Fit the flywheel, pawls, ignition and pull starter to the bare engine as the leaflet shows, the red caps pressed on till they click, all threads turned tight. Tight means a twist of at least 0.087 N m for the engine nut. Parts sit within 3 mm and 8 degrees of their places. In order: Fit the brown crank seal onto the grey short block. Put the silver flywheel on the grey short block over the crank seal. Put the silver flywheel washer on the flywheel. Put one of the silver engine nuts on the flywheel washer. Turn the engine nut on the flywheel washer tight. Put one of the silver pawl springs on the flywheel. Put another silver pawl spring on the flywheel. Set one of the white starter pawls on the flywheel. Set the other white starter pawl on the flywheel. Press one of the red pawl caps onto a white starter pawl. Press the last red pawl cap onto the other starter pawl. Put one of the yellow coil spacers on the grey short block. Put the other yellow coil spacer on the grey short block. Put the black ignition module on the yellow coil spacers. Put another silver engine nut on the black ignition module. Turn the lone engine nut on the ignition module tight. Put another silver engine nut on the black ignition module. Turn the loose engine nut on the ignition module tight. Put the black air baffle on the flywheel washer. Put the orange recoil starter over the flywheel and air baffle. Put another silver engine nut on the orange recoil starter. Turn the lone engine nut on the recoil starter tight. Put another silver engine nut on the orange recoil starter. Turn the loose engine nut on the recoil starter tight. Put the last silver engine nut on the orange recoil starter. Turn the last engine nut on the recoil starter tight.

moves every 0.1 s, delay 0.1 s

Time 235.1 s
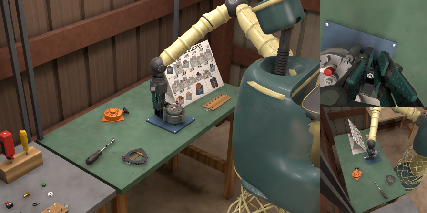C530 R498793760500600500422500563015e594668785

R504500493
R508499491
R504498497
R503500504e505503504
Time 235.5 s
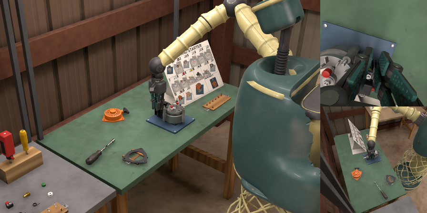C530 R498793759500600500422500563015e593667784

R505502508
R505501505
R502499501
hold
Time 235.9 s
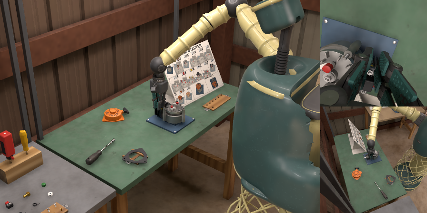C530 R499794761500600500422500563015e595667785

hold
R501500500500494500500
R503500500500487500500
R503500499500485500500
